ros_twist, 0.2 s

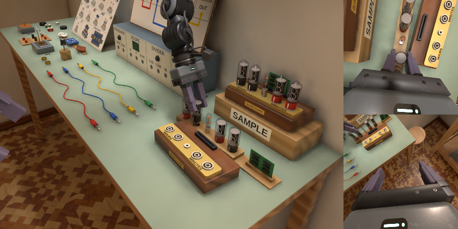R 357 -27 1132, 26 59 -76, 90 -43 -2, 94. L 239 458 946, 48 0 -88, 0 -100 0, 29. Base. Camera 776 -32 1381, -68 50 -54, 59 81 0

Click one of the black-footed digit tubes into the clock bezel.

right_twist: {linear: {x: 0.000, y: 0.000, z: 0.000}, angular: {x: 0.00, y: 0.00, z: 0.00}}
right_gripper: {position: 0.094}
left_twist: {linear: {x: 0.007, y: -0.080, z: 0.145}, angular: {x: 0.00, y: 0.00, z: -0.09}}
left_gripper: {position: 0.000}
cmd_vel: {linear: {x: 0.000, y: 0.000}, angular: {z: 0.00}}
